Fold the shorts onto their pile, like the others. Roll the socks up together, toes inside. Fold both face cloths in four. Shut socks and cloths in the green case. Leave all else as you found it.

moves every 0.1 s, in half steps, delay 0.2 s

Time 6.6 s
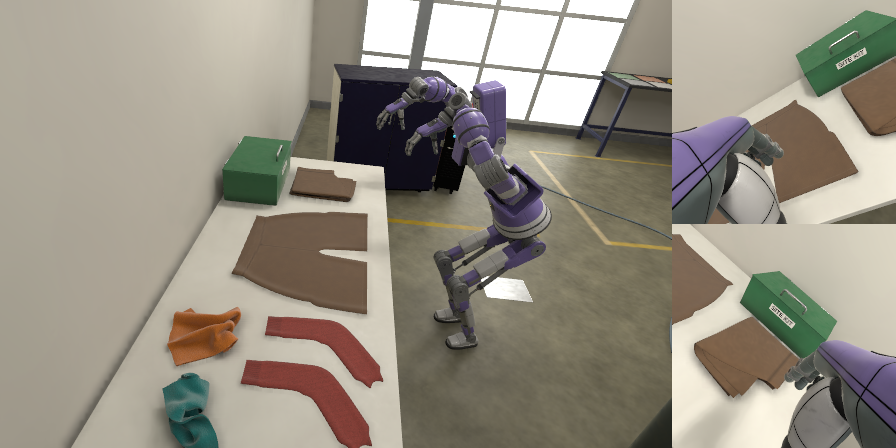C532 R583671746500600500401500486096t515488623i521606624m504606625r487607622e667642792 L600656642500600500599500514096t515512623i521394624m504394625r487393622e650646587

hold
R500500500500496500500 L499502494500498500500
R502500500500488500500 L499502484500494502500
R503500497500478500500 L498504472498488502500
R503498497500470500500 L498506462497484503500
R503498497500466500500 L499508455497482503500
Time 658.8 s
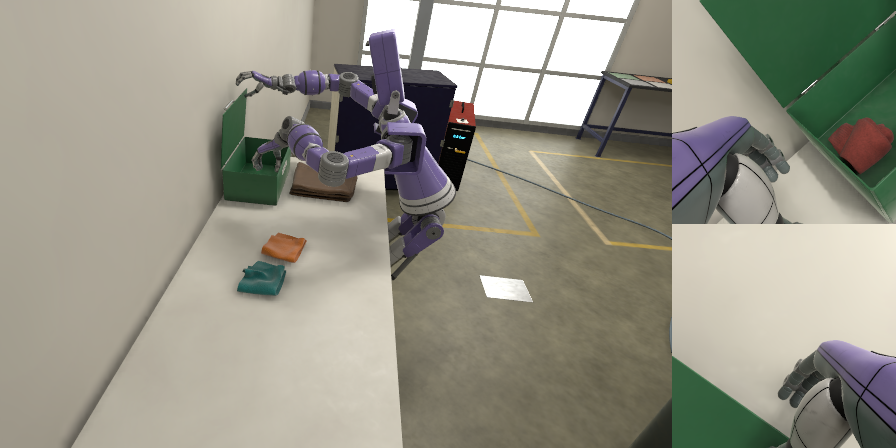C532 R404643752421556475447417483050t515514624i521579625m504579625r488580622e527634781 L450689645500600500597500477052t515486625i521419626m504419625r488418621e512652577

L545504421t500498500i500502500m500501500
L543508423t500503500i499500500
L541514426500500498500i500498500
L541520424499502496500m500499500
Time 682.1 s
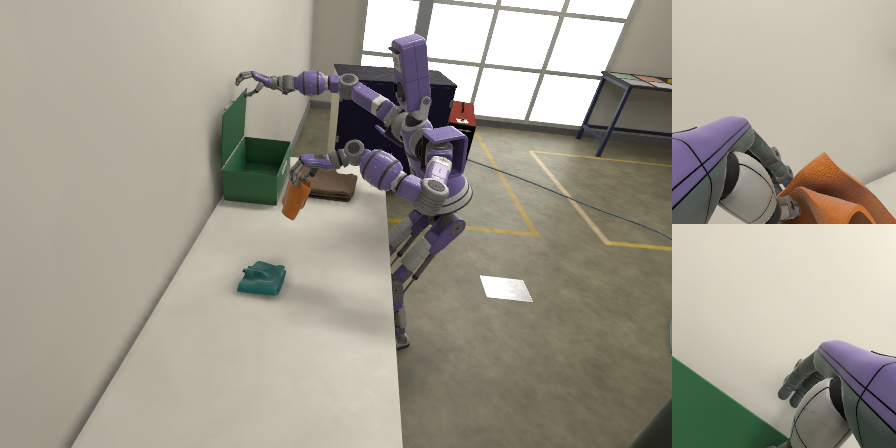C532 R404643752421556475447417483050t515514624i521579625m504579625r488580622e527633766 L482666580450586493585551513005t515464625i523444626m505445626r488452622e590654546

hold
hold
hold
hold
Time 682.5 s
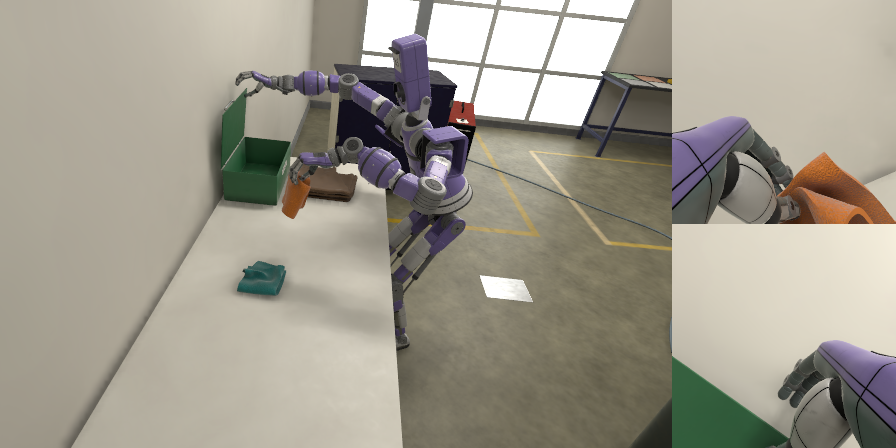C532 R404643752421556475447417483050t515514624i521579625m504579625r488580622e527633766 L482666581451587492585550514005t515465625i523444626m505445626r488452622e588654547

hold
hold
hold
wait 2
R500500498
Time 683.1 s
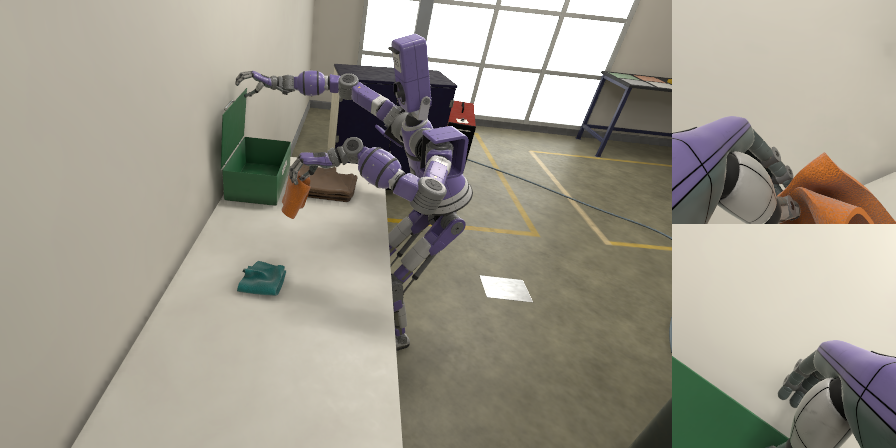C532 R404643752421556475447417483050t515514624i521579625m504579625r488580622e527633766 L482666581451587492585550514005t515465625i523444626m505445626r488452622e588654547

R498500492 B501500498
R497500486500498500500 B501499496
R496500480 B502498493
R497500476500496500500 B502498492
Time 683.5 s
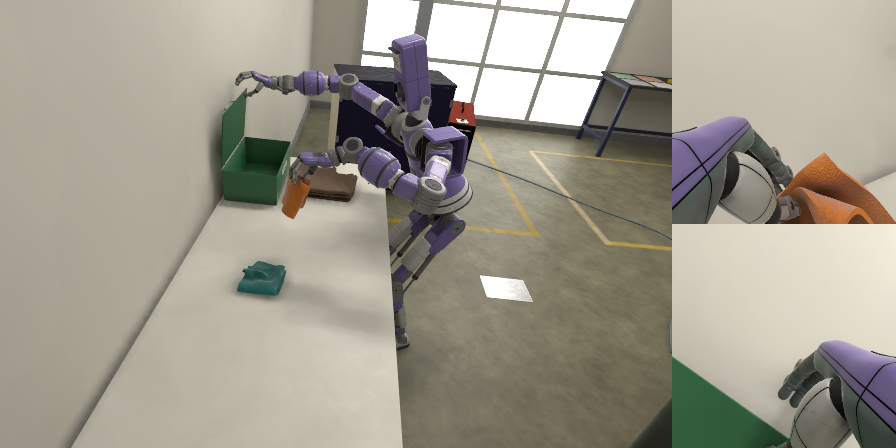C532 R404643751421556475447417483050t515514624i521579625m504579625r488580622e527633766 L481666581451587492585550514005t515465625i523444626m505445626r488452622e588654547

R496500470500496500500 B503498490
R494500462500494500500 B503498489
R493500457500494500500 B504497487
R492502453500494500500 B504497485
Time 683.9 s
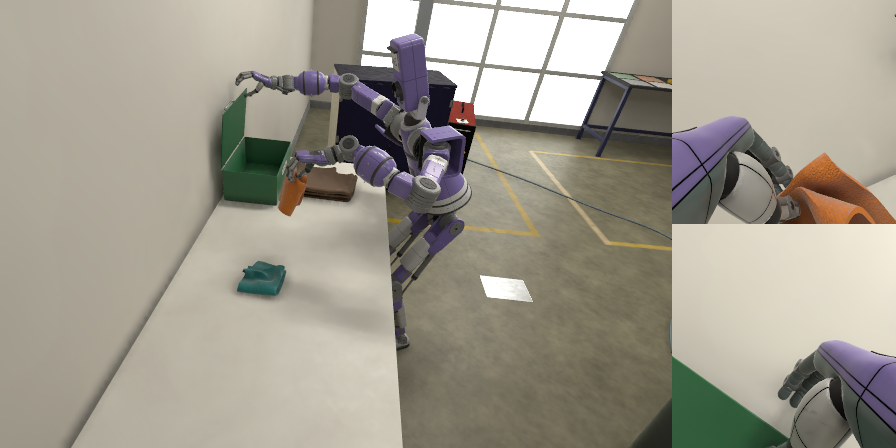C532 R404643752421556475447417483050t515514624i521579625m504579625r488580622e527633768 L478666585450587493586550512005t515465625i523444626m505445626r488452622e584654548

R494500450500494500500 B504497484
R492500444500492500500 B505497482
R493500438500492500500 B506496481
R491502437500492500500 B506495480
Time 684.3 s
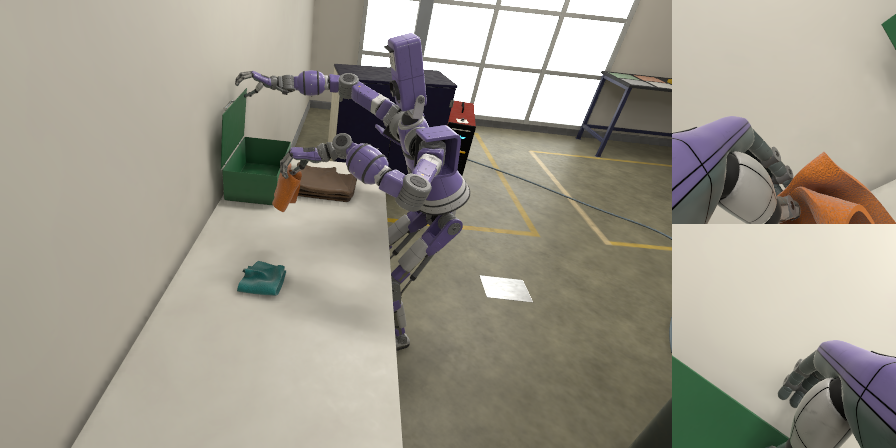C532 R404643751421556475447417483050t515514624i521579625m504579625r488580622e527633770 L472666592450587496586550508005t515465625i523444626m505445626r488452622e577654550

R490500435500492500500 B506495479
R491500430500490500500 B506495477
R490500426500490500500 B506495476
R490500424500490500500 B506495476
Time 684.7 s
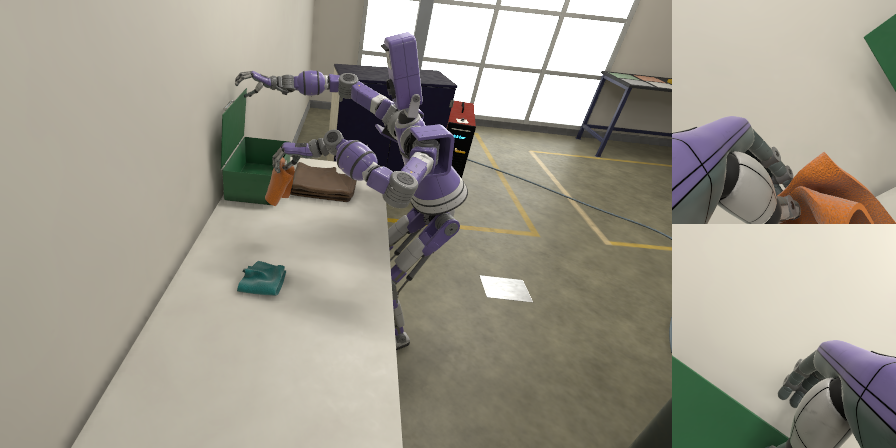C532 R404643751421556475447417483050t515514624i521579625m504579625r488580622e527634773 L464666602450587499587550503005t515465625i523444626m505445626r488452622e567654554

R489500421500490500500e477502478 B507495476
R490500422500490500500e479500478 B507495476
R489500421500490500500e479502478 B507495475
R490500422500490500500e479508480 B507495475
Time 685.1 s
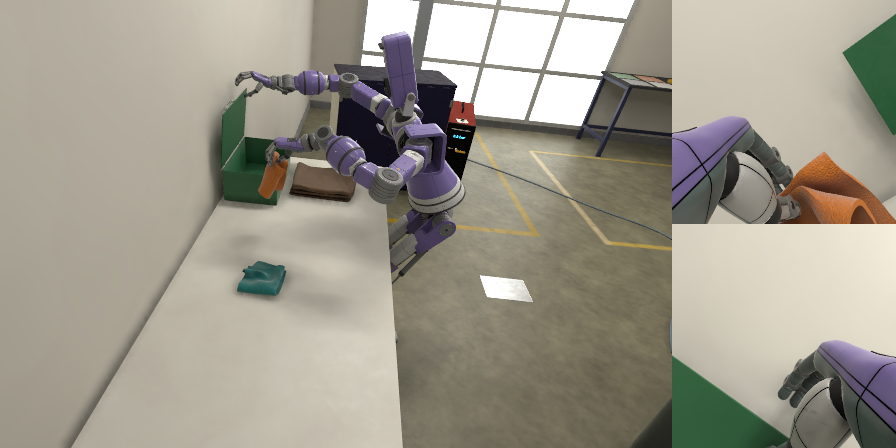C532 R404643751421556475446417483050t515514624i521579625m504579625r488580622e527634776 L457666613450587502587550497005t516465625i523444626m505445626r488452621e555654558

R492500422500488502500e479504478 B507495475
R490500422500488502500e477504476 B507494474
R489500421498490500500 B507494474
R490502422498490500500 B507495475
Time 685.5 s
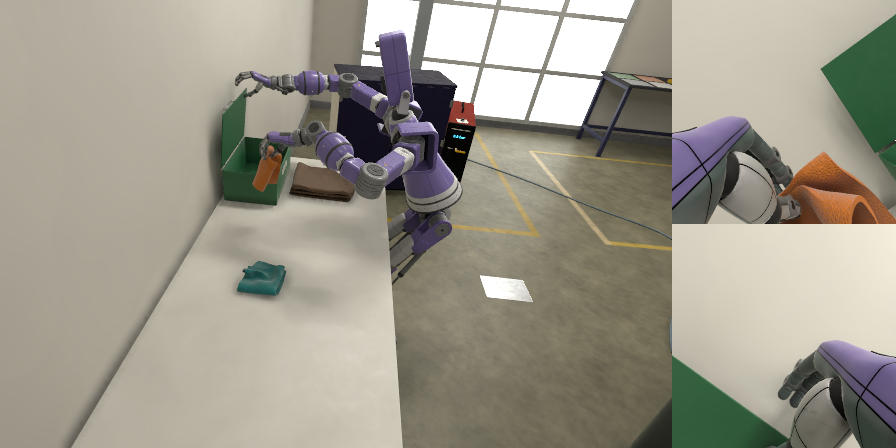C532 R404643751421556474447417482050t515514624i521579625m504579625r488580622e527635779 L449666626450587506586550490005t516464625i523444626m505445626r488452621e544654564

R490500426500490500500 B507495476
R491498428500490500500 B507495477
R491500430500492500500 B506495478
R490502435500492500500 B506496479
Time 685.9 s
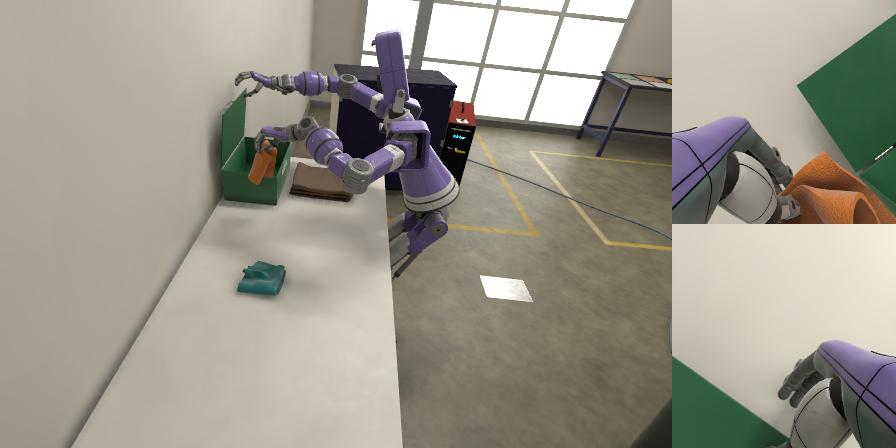C532 R404643751421556474447417482050t515514624i521579625m504579625r488580622e526637782 L443666639451587509585550484005t516464625i523444626m505446626r488452621e533654571

R493500436500492500500 B505496480
R493498438500492500500 B505496481
R493502446500492500500 B505496483
R494500452500494500500 B505497484
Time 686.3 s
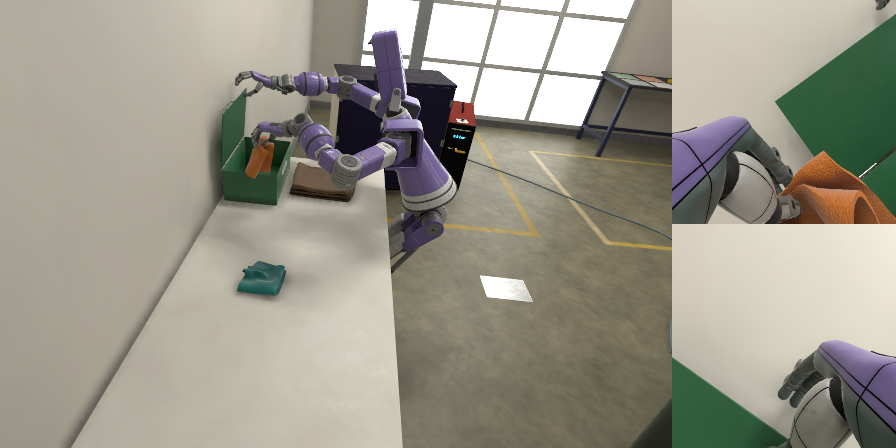C532 R404643751421556475447417483050t515514624i521579625m504579625r488580622e526639784 L438666651452587512584550479005t516464625i523444626m505446626r488452621e523654577

R494500454500494500500 B504497485
R493500459500494500500 B504497487
R494498464 B503497489
R496500472500496500500 B503498490
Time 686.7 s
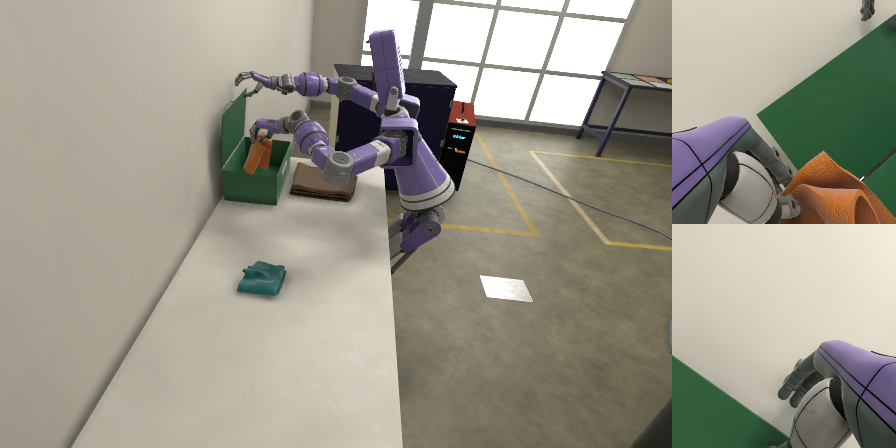C532 R404643751421556475446417483050t515514624i521579625m504579625r488580622e526640786 L435666660452587514583550475005t517464625i523444626m505446626r488452621e517654582

R497502476 B502499492
R498496482500498502500 B502499494
R499500488500498500500 B501499496
R499500494
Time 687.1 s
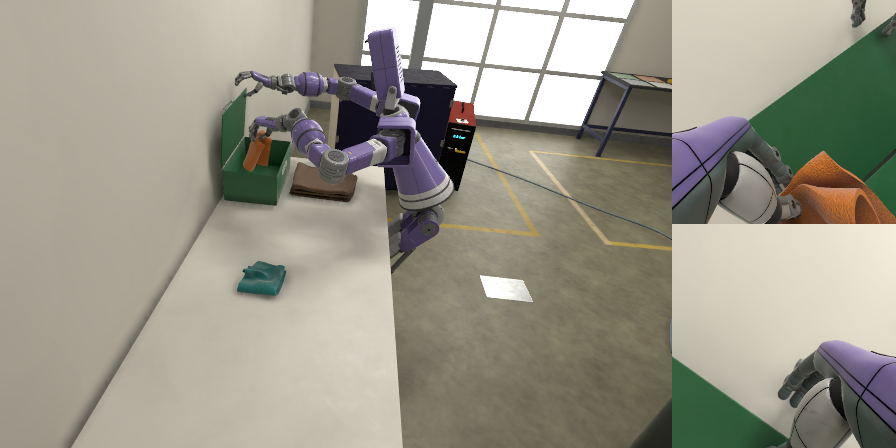C532 R403643751421556475447417483050t515514624i521579625m504579625r488580622e525641786 L434666665453587516582550473005t517464625i523444626m505446626r488453621e513654586

hold
hold
hold
hold
